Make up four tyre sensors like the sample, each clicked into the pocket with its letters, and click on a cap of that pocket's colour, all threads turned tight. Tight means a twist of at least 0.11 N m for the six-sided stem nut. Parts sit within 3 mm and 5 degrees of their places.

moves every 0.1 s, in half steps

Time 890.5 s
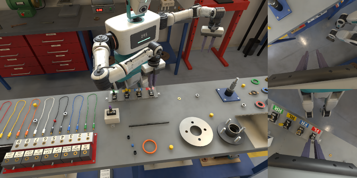C547 R523678425500600500590500544016e460622384 L623665498500600500403500525034e614622569

R500516500
R500520500
R499524502
R500526500
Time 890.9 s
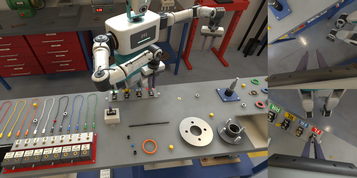C547 R523683425500600500590500544016e460625384 L623665498500600500403500525034e614622569

R500532500
R500538500
R500534500
R500526500
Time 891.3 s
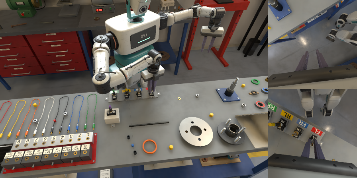C547 R523689425500600500590500544016e460629384 L623665498500600500403500525034e614622569

R500514500
hold
hold
R500500500
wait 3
R500500500500500500511
hold
hold
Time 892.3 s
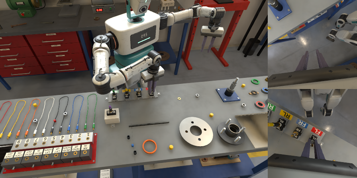C547 R523691425500600500590500544016e459630384 L623665498500600500403500525034e614622569

hold
hold
hold
R500492500
R500474500500498500500
